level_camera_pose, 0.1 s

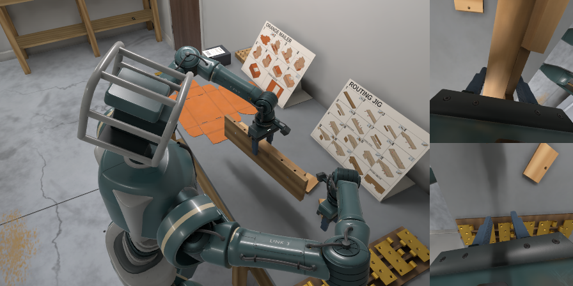R 338 917 572, 1 100 -1, 81 0 59, 40. L 155 885 876, 0 100 0, -80 0 -60, 58. Base. Camera 1064, -2 70 72, 100 2 0
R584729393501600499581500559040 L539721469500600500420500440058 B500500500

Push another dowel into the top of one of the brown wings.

L539721469500600499420500440018 B500501501
